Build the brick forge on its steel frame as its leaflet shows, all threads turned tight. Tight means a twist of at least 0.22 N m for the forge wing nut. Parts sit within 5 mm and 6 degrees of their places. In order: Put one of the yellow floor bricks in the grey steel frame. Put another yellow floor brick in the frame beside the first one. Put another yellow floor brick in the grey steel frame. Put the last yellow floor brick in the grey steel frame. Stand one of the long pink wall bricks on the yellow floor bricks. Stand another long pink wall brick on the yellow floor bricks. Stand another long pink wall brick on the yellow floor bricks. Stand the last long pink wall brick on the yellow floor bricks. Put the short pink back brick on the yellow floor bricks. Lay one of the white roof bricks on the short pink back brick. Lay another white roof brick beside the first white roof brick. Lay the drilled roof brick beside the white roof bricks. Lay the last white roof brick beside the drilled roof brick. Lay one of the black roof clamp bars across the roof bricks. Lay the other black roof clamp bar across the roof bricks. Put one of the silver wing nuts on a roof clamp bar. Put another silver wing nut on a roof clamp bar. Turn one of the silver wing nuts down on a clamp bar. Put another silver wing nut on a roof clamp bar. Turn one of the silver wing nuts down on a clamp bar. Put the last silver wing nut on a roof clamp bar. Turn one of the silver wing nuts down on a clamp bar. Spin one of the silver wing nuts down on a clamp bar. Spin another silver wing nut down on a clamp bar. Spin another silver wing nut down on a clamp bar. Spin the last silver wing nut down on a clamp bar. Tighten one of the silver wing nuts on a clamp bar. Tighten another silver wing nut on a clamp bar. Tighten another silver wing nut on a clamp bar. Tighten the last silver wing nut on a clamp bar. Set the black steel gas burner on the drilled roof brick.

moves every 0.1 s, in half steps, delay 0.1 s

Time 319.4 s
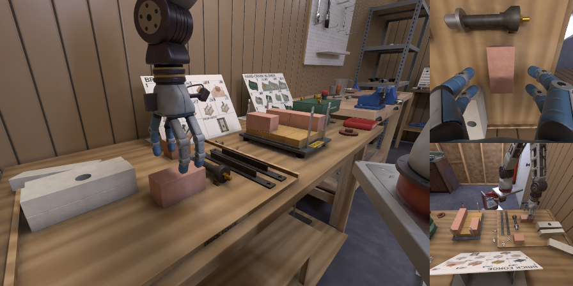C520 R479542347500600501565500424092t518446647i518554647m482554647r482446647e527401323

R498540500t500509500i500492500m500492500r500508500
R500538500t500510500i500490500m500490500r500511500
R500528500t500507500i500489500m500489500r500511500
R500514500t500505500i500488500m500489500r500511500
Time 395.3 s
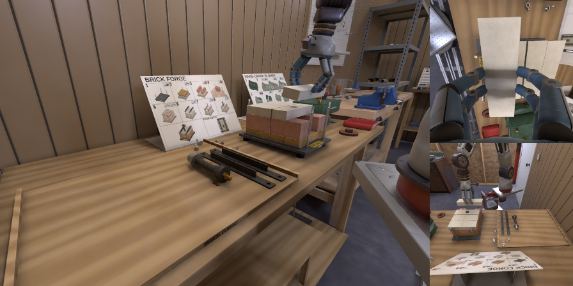C520 R582511422488599512435483574050t518466646i518532646m482532646r482466646e584391338

R524498514502500500500
hold
R500498500
hold
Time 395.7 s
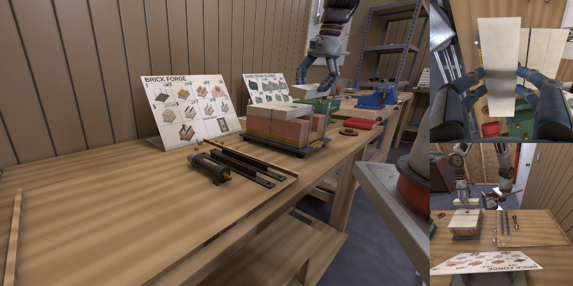C520 R585511424488598513435482574050t518466646i518532646m482532646r482466646e585391340

hold
hold
R505524495502500502500
R509550491504500503500
R509556491504500503500
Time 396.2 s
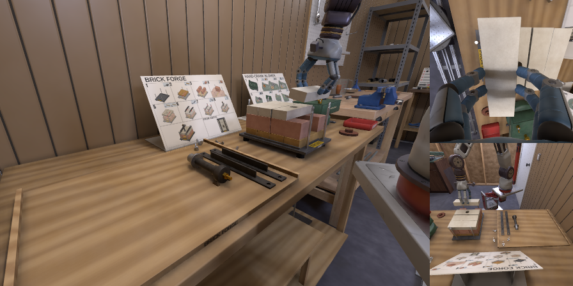C520 R586516423487598514435481574050t518466646i518532646m482532646r482466646e586393342

R505546495504500503500
R502538498
R500530502
R498524502
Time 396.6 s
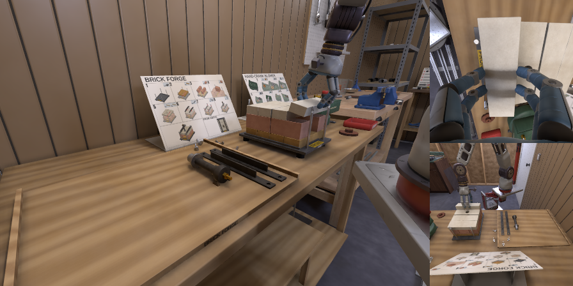C520 R586525423486598516435479573050t518466646i518532646m482532646r482466646e587395347

R495520503
R495510503
R495504505
hold
